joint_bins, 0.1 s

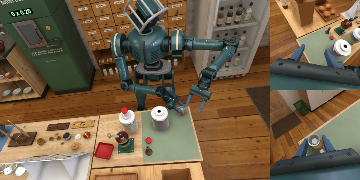R joints 32 -8 -68 84 -149 55 -4, 355 263 52, 18 72 -67, 97 -24 1, 47. L joints 63 87 -62 119 -92 46 2, 479 325 252, 62 -35 -70, -50 -86 -1, 68. Torso joints 421. Base. Camera 1124 272 1116, -64 -27 -72, -21 96 -17

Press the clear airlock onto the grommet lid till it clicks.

128 128 128 128 128 128 128 110 128 128 128 128 128 128 128 158 128 128 128 128
